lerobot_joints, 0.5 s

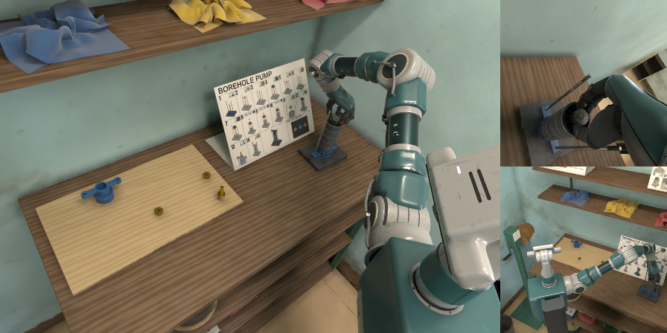R joints 2 119 -57 68 -64 87 -44, 125 -730 184, 0 -1 -100, -100 2 0, 23, tips 12 28 123, 23 65 125, 5 66 125, -9 40 59, -21 39 54. Torso joints 767. Base. Camera 340 259 886, 4 -69 -72, -98 -18 12
{"j1.pos": 2.4, "j2.pos": 119.3, "j3.pos": -57.0, "j4.pos": 67.8, "j5.pos": -63.9, "j6.pos": 86.6, "j7.pos": -43.9, "grip.pos": 24, "thumb_x.pos": 12.2, "thumb_y.pos": 28.0, "thumb_z.pos": 123.2, "index_x.pos": 23.1, "index_y.pos": 65.2, "index_z.pos": 124.6, "middle_x.pos": 5.1, "middle_y.pos": 66.2, "middle_z.pos": 124.6, "ring_x.pos": -9.4, "ring_y.pos": 39.8, "ring_z.pos": 59.0, "little_x.pos": -21.4, "little_y.pos": 39.4, "little_z.pos": 53.6, "t1.pos": 767.3, "forward.pos": 0.0, "left.pos": 0.0, "turn_left.pos": 0.0}

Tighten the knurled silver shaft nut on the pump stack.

{"j1.pos": 4.8, "j2.pos": 122.5, "j3.pos": -59.6, "j4.pos": 75.1, "j5.pos": -68.7, "j6.pos": 79.2, "j7.pos": -50.1, "grip.pos": 25, "thumb_x.pos": 15.3, "thumb_y.pos": 26.4, "thumb_z.pos": 124.6, "index_x.pos": 24.1, "index_y.pos": 67.5, "index_z.pos": 125.7, "middle_x.pos": 6.1, "middle_y.pos": 64.2, "middle_z.pos": 125.6, "ring_x.pos": -10.4, "ring_y.pos": 39.7, "ring_z.pos": 66.0, "little_x.pos": -21.4, "little_y.pos": 39.4, "little_z.pos": 59.6, "t1.pos": 767.2, "forward.pos": 0.0, "left.pos": 0.0, "turn_left.pos": 0.0}
